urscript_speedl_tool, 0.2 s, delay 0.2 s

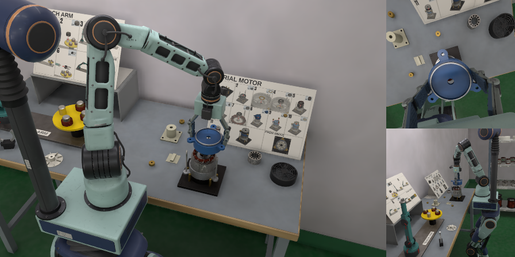R 82 851 996, 2 100 0, 95 -1 -31, 107. Base. Camera 1057, 2 63 78, 100 -3 0

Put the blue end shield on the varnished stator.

speedl(in_tool([-0.001, -0.006, 0.061, 0.00, 0.00, 0.00]), a=5)
rq_move(78)
set_base([0.000, 0.000, 0.00])
